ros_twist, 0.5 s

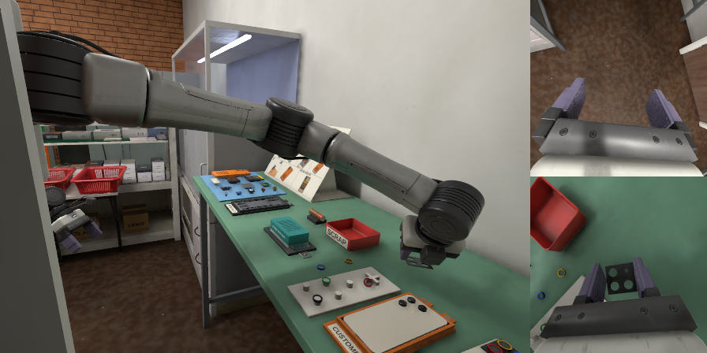R 282 -809 912, 62 -5 -78, -9 -100 -1, 45. L 435 157 728, 5 -62 -78, -99 -14 4, 94. Base. Camera -291 -581 1208, 95 17 -27, 19 -98 3

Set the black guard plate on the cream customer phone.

right_twist: {linear: {x: -0.027, y: 0.003, z: 0.010}, angular: {x: 0.09, y: 0.28, z: -0.64}}
right_gripper: {position: 0.036}
left_twist: {linear: {x: 0.000, y: 0.000, z: 0.000}, angular: {x: 0.00, y: 0.00, z: 0.00}}
left_gripper: {position: 0.094}
cmd_vel: {linear: {x: 0.000, y: 0.000}, angular: {z: 0.000}}
